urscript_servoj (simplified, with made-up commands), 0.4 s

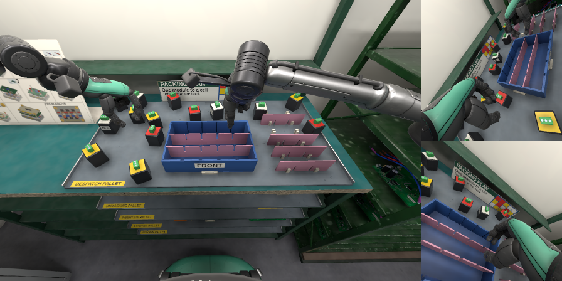R joints 89 39 -80 118 51 -93 80, 480 -63 149, -1 -1 -100, 100 -8 -1, 21, tips 15 29 125, 23 64 126, 6 65 125, -10 41 63, -21 39 57. L joints 99 76 -89 117 92 -57 1, 474 228 161, 0 0 -100, -76 64 0, 25, tips 15 -27 124, 23 -67 125, 6 -67 125, -10 -41 66, -21 -39 59. Torso joints 269. Base. Head -1 43. Camera 125 -1 461, 66 -1 -75, -1 -100 0
right: servoj([1.5510, 0.6728, -1.4025, 2.0560, 0.8983, -1.6145, 1.3917])
right: rq_move(200)
right: set_thumb([0.015, 0.029, 0.125])
right: set_index([0.023, 0.064, 0.126])
right: set_middle([0.006, 0.065, 0.125])
right: set_ring([-0.010, 0.041, 0.063])
right: set_little([-0.021, 0.039, 0.057])
left: servoj([1.7219, 1.3299, -1.5467, 2.0408, 1.6075, -0.9900, 0.0146])
left: rq_move(189)
left: set_thumb([0.015, -0.027, 0.124])
left: set_index([0.023, -0.067, 0.125])
left: set_middle([0.006, -0.067, 0.125])
left: set_ring([-0.010, -0.041, 0.066])
left: set_little([-0.021, -0.039, 0.059])
set_torso([0.269])
set_base([0.000, 0.000, 0.0000])
set_head([-0.0128, 0.7489])

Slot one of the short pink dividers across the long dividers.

right: servoj([1.5109, 1.0585, -1.3334, 2.2686, 1.0260, -1.5173, 1.2225])
right: rq_move(198)
right: set_index([0.023, 0.064, 0.125])
right: set_ring([-0.010, 0.040, 0.066])
right: set_little([-0.021, 0.039, 0.059])
left: servoj([1.7230, 1.3301, -1.5462, 2.0422, 1.6063, -0.9916, 0.0160])
left: set_index([0.024, -0.067, 0.126])
left: set_middle([0.006, -0.066, 0.126])
left: set_ring([-0.010, -0.041, 0.065])
left: set_little([-0.021, -0.038, 0.059])
set_base([0.000, 0.000, 0.0001])
